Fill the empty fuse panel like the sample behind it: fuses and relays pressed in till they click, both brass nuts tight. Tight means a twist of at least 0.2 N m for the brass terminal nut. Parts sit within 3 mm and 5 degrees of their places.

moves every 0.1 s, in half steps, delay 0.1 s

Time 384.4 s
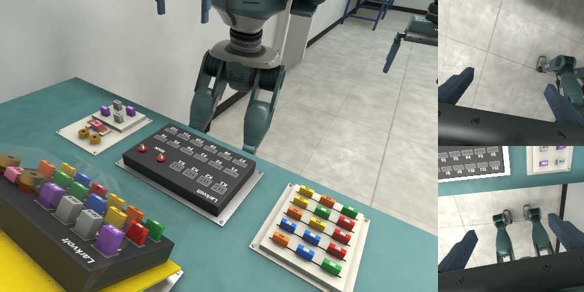C537 R482543430501600501409500542110e426500478 L626565413499600500409499542110e648501485

hold
B502502499
B505506498
B511511495
B516517493
B522523491
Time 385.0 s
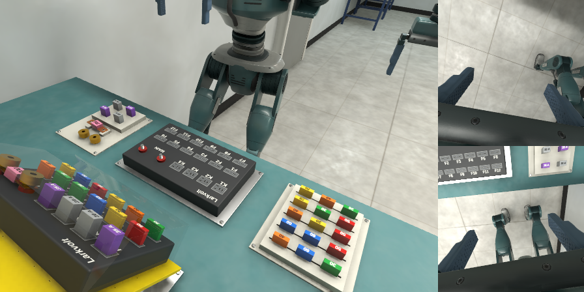C537 R482543426501600501410500543110e427500476 L626565408499600500410500543110e649501482

B525527489
B529530487
B531533486
B533534486
B533535486
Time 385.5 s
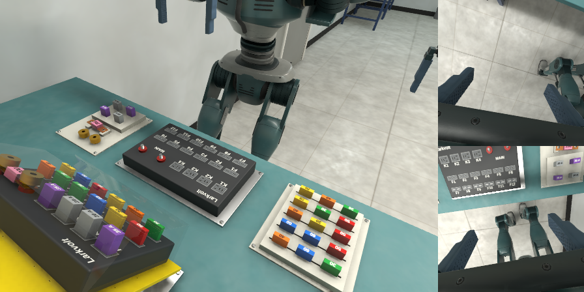C537 R486543408501600501412500547110e432500461 L629565383499600500412499547110e654501457

B533534486
B532533486
B530531487
B526528488
B522524490
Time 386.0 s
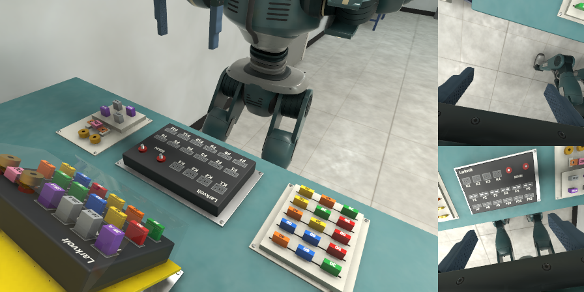C537 R489543386501600501414500551110e438500442 L630565354499600500414499552110e659501426

B518519492
B513514494
B508508497
hold
hold
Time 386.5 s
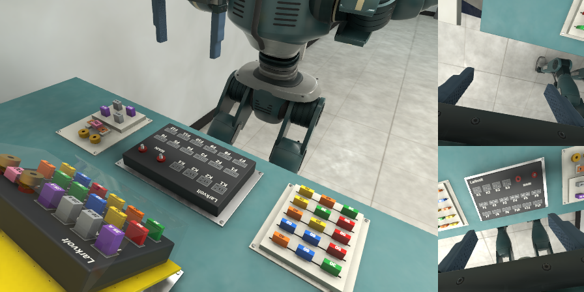C537 R490543377501600501415500553110e441500432 L631565341499600500416499554110e662501411

R485512515500510500460 L481506505500490500460
R470526529500522500460 L462516505500478500460
R456538541500530500460 L448524508500470500460
R448542547500536500460 L441526511500464500460
R446546551500538500460 L437528513500462500460
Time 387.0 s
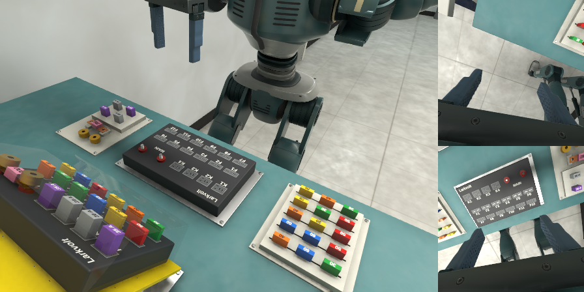C537 R483549384501600501426500567082e435502438 L622569343499600500407499538082e661501408

R448544551500538500460 L435528510500462500460
R448546551500538500460 L435528510500462500460
R448544549500538500468e466518563 L437528511500462500462
R446546551502538500500e469518565 L435528510500462500500
R446544551500536500500e473522566 L435528510500462500500
